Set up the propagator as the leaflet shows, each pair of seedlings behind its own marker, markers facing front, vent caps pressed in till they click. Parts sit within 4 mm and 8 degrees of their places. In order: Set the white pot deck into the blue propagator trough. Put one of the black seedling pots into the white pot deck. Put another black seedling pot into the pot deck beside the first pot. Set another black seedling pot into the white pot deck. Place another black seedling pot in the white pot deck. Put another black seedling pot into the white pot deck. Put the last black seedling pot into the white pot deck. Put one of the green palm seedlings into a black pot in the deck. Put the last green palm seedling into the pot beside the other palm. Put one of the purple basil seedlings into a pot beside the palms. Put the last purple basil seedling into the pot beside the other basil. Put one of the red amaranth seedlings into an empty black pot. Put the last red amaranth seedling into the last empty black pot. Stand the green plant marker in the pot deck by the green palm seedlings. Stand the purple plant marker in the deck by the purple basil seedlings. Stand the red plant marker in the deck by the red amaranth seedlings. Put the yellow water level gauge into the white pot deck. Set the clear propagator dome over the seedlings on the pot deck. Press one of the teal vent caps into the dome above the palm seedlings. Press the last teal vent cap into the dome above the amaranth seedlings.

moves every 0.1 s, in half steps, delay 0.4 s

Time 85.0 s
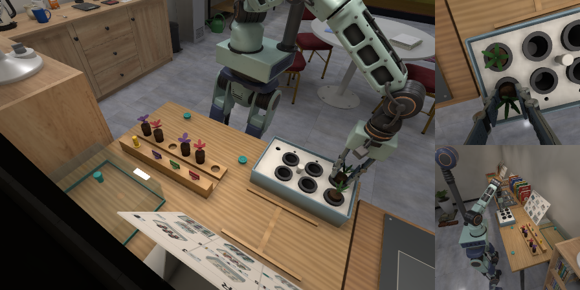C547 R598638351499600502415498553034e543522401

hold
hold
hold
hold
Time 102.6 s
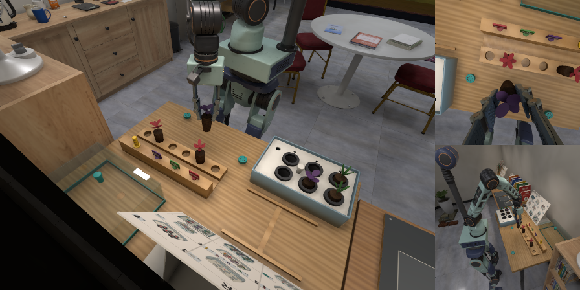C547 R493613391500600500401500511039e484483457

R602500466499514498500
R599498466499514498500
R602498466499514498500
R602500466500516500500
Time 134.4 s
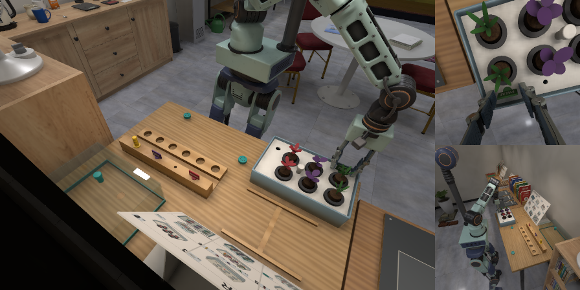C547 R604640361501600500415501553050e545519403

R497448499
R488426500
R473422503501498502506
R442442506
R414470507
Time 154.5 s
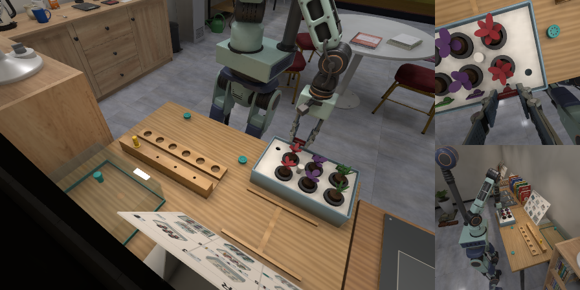C547 R570631383500600500415500553039e523495418

R500512500
R500512500
R500512500
R500510500
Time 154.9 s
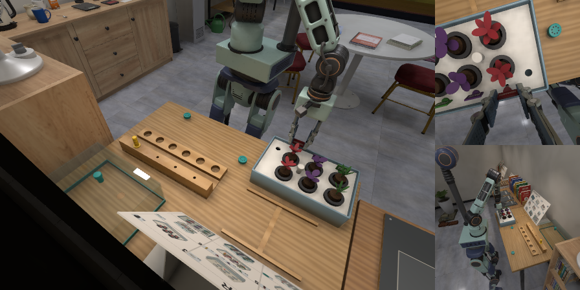C547 R570633383501600501415500553039e523496417

R500510500
R500512500
R500512500
R500510500
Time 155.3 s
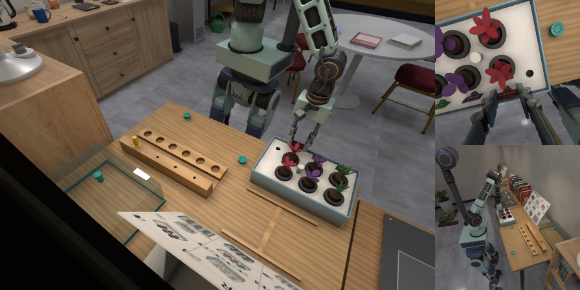C547 R570635383501600501415500553039e524498415

R500510500
R500512500
R500510500500500500511
hold
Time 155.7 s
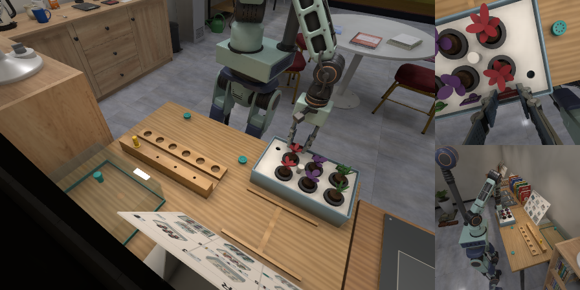C547 R570638383501600501415500553039e525499414

hold
hold
hold
hold
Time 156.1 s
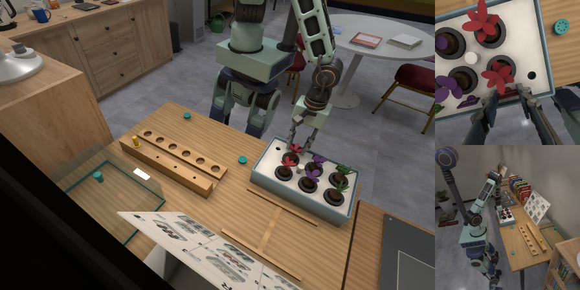C547 R570640383501600501415500553039e525500413

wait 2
R500472500
R499442498
R490420499e470458543
R475416502e461456551
R442438502e453462549
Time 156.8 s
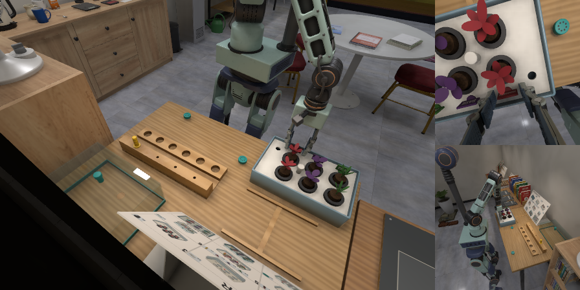C547 R570640383501600501415500553050e525500413

R412470504e446474542
R393490504e443482536
R389498504501500502486e444488535
R387500505e446492534
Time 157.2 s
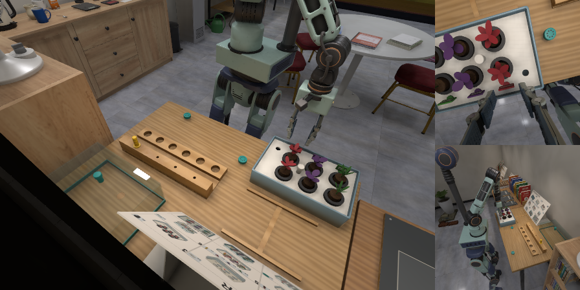C547 R568625383501600500415501553050e520492422

R391502503
R391502503
R389500504
R390500506
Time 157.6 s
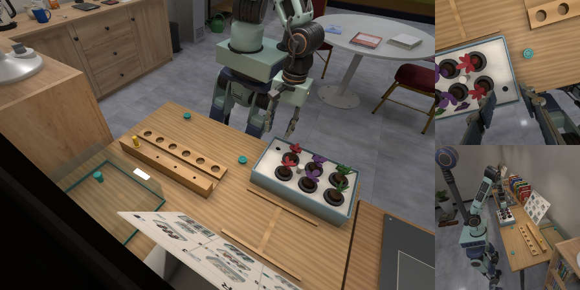C547 R546620383501600500415501553048e508487431

R389500504
R391500503e451508531
R389500504e451510531
R389500504e454512529
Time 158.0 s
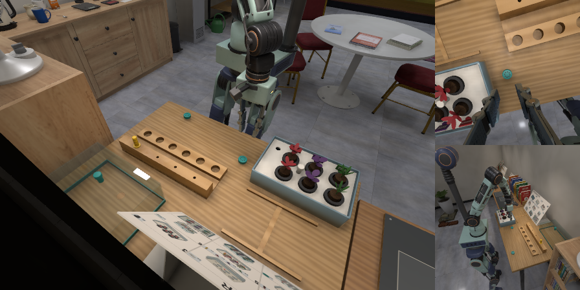C547 R522621384501600500415501553036e496486438

R392500505e458514527
R389500504499502503500e457516525
R387500505
R389500504
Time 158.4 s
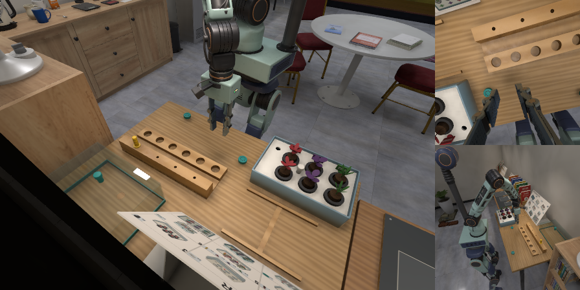C547 R498621385501600500415501553036e486488445

R389500504
R392500505
R392502505
R389500504
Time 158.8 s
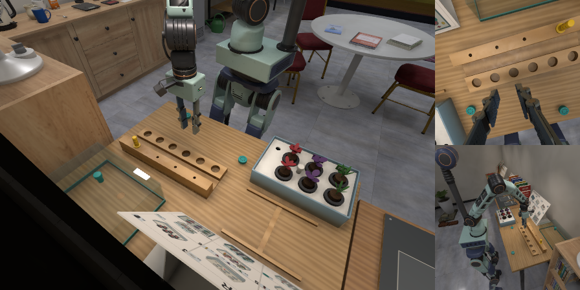C547 R474620386501600500416501553036e476492451

R393502504e458540512
R403516505
R421532503
R453538501
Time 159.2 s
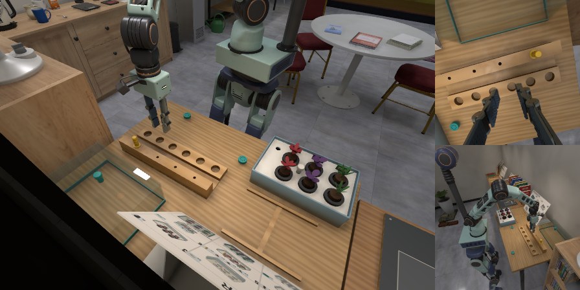C547 R450621387501600500416501553036e467498455

R482534502
R497520499
hold
hold
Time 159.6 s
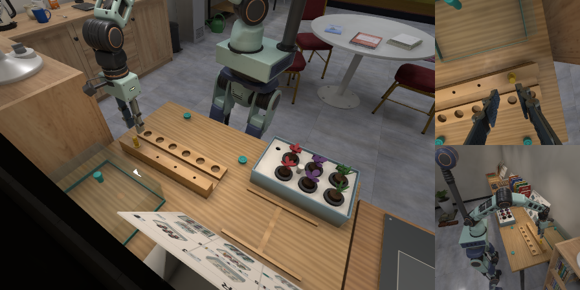C547 R429624388501600500416501554036e458508456

hold
R500522500
R500542500
R499546498
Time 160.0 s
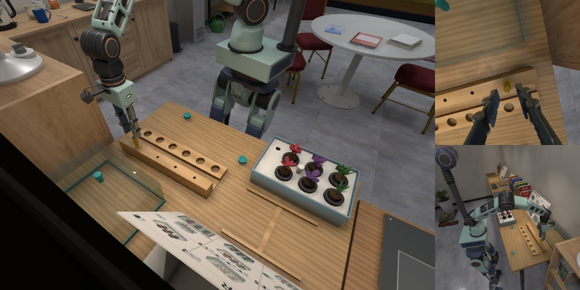C547 R427629388501600500416501554036e456511455

R501536497
R500522500
R500510500
hold
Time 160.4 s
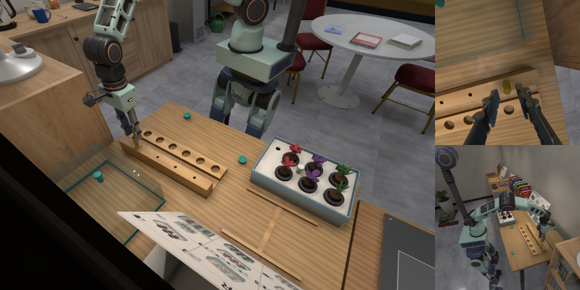C547 R427633388501600500416500554036e455513454

hold
R500500500500500500473
hold
hold
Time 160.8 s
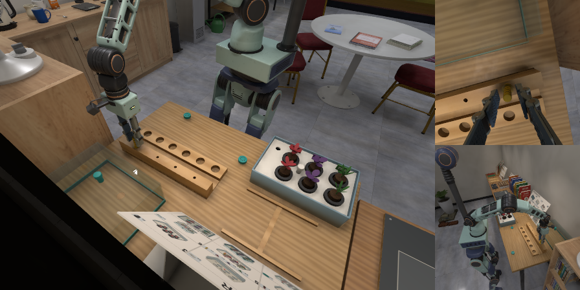C547 R426639388501600500416500554036e454516452

hold
hold
hold
hold
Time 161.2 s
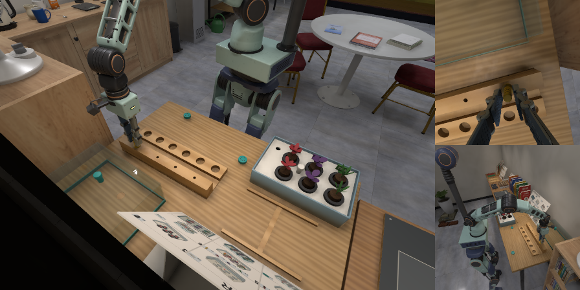C547 R426639388501600500416500554017e454516452

hold
R500474500
R502446499e511472517
R509420499e518460521
R520416502e526452522
R552438500
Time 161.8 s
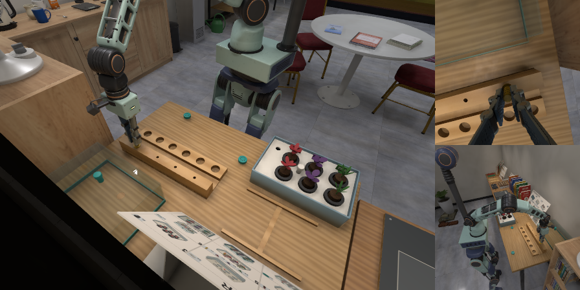C547 R427639388501600500416500554015e454516452

R583468500
R600488498
R607496496
R606500499
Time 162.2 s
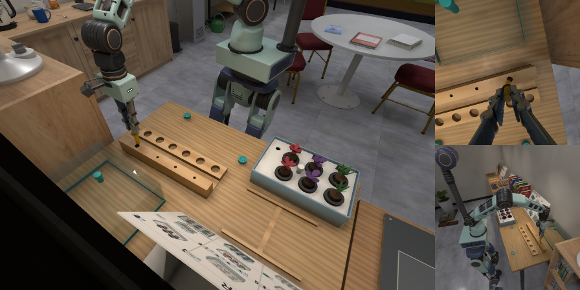C547 R430622387500600500416500554015e458507456

R608500498e536472489
R606500499e535476487
R606502499e539476483
R608500498e540478481
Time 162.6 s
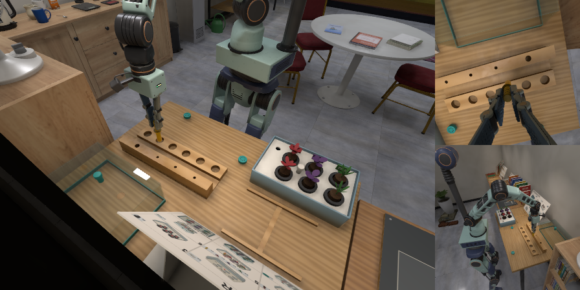C547 R452619387500600500416500554015e467497456

R608500498e541480479
R608500498e543482478
R608500498e542484476
R608500498e542488476
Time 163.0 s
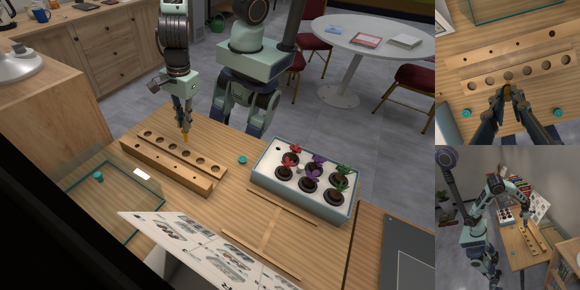C547 R475619387500600500416500554015e476491452

R606500499
R606500499
R608500498
R606500499
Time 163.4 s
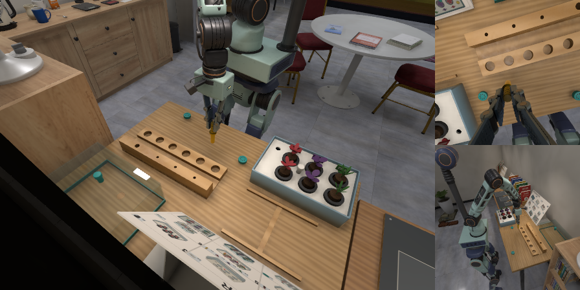C547 R499619387499600500416499554015e486486447

R605498497
R603500498e540504470
R603502498e539508468
R599504499e542510466
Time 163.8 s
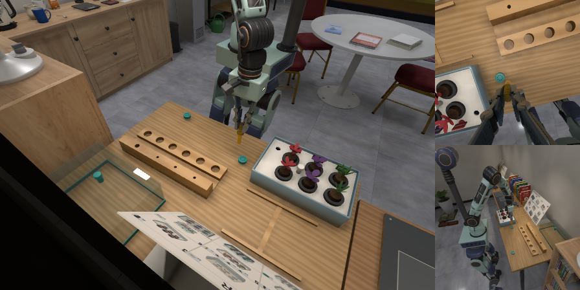C547 R522620387499600500416499554015e497484441

R585508500
R557518500
R529524501
R512516500
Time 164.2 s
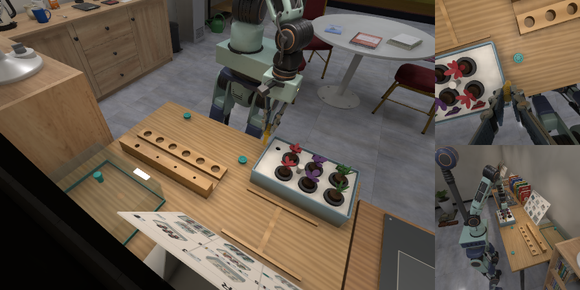C547 R545620386499600500416499554015e507485434

hold
hold
hold
R498502501
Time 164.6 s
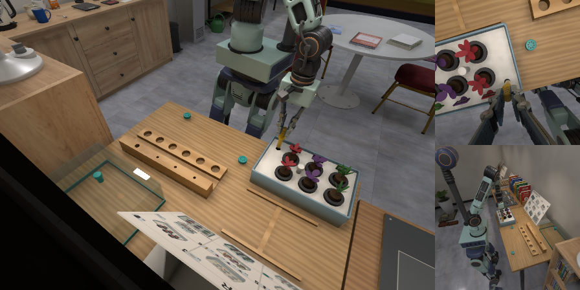C547 R556624386500600500416499554015e514488428

R497504499499500498500
R497508499
R497510499499498498500
R500512500
R500512500
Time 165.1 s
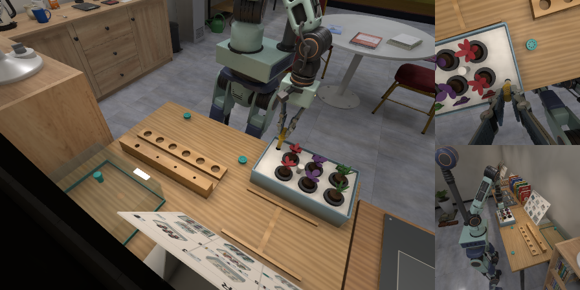C547 R556624386500600500416500554015e514488427

R500512500
R500510500
R500510500
R500510500
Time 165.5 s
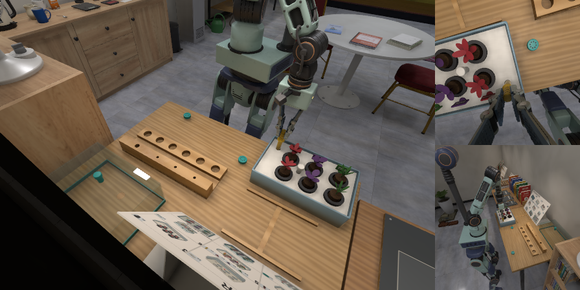C547 R555626386501600500415501553015e514489426

R500512500
R500512500
R500512500
R500510500
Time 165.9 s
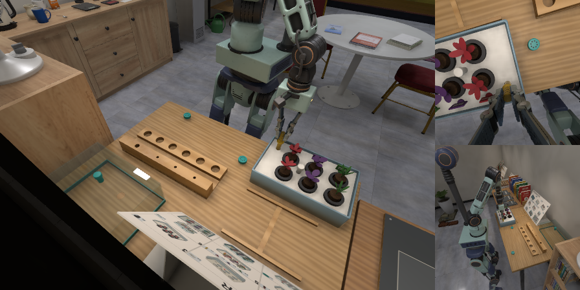C547 R556629386501600499415501553015e514490425

R500510500
R500510500
R500512500
R500512500
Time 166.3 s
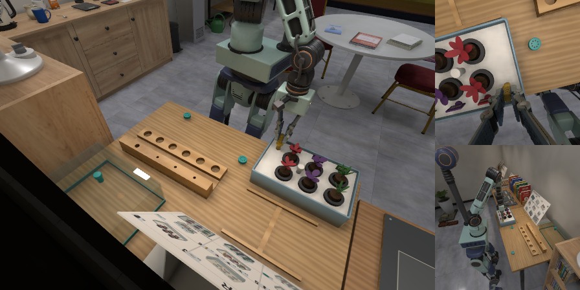C547 R555631386501600500415501553015e515491423

R500510500
R500510500
R500512500
R500512500
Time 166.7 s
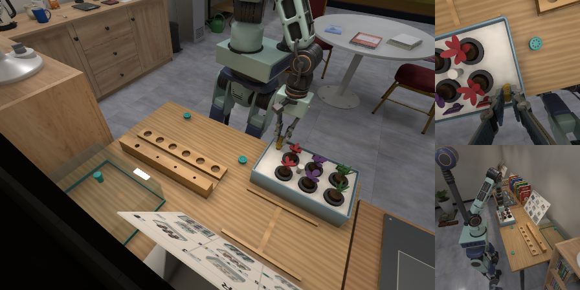C547 R555634386501600499415501553015e516493422

R500510500500500500517
R500506500
hold
hold
